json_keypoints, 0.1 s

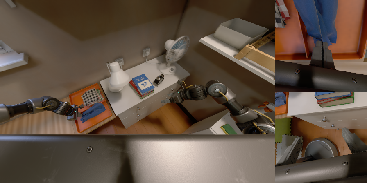R 433 -209 249, 23 60 -76, 69 -65 -30, 90. L 357 484 83, 10 1 -100, -97 -22 -10, 2. Base. Head 0 58. Camera 119 0 845, 53 0 -85, 0 -100 0
{"right": {"points": [405.1, -281.1, 340.9, 395.1, -173.0, 265.9, 471.2, -245.0, 232.5]}, "left": {"points": [345.8, 483.4, 202.8, 346.7, 481.9, 82.3, 368.1, 486.8, 84.4]}, "base": [0.0, 0.0, 0.000], "head": [0.000, 1.014]}

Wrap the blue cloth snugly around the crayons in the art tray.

{"right": {"points": [404.8, -281.2, 341.0, 394.8, -173.1, 266.0, 470.9, -245.1, 232.6]}, "left": {"points": [331.3, 480.2, 194.7, 337.0, 479.4, 74.3, 360.5, 482.6, 77.7]}, "base": [0.1, 0.0, 0.000]}
